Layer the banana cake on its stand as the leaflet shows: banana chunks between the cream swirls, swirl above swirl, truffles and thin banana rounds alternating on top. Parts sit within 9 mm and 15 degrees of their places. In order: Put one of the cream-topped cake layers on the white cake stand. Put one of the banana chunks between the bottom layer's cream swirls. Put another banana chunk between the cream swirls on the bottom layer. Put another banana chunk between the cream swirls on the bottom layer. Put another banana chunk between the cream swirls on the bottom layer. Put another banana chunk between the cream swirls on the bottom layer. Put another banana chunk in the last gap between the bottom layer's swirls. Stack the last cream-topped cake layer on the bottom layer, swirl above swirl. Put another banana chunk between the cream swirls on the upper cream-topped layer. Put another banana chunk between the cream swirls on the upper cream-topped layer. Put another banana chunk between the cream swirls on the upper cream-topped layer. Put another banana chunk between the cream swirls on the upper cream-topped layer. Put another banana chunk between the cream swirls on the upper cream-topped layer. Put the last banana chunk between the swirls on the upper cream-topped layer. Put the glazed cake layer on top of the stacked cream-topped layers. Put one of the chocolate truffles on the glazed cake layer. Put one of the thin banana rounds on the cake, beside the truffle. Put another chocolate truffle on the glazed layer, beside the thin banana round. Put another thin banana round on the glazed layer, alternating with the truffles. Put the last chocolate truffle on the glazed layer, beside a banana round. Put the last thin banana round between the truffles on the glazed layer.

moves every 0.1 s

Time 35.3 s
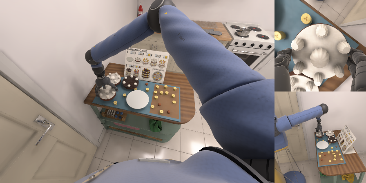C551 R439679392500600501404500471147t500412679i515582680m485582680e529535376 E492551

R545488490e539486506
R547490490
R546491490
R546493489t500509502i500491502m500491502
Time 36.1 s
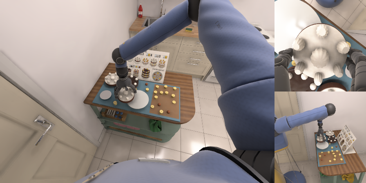C551 R481674383500600501404500471140t500416679i515578680m485578680e567525378 E492551

R544496489e540497496
R541499489e539501495
R535501491t500509501i500491501m500491501e540515496
R528502493e536518496
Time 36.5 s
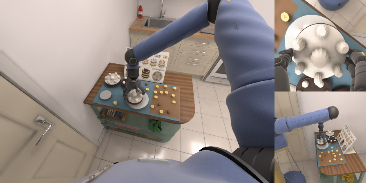C551 R498674379499600500404500471136t500417679i515576681m485576681e585526376 E492551

R520502495t500509501i500491500m500491500e521512497
R511502496t500511501i500491500m500491500
R504501497t500511502i500490501m500491501
R501501498500500499500t500512502i500489501m500490501
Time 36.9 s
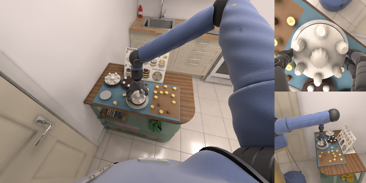C551 R502676378500600500404500471133t500419678i515574680m485574680e592529375 E492551

R500498499t500512502i500489501m500489501
hold
hold
R499501501
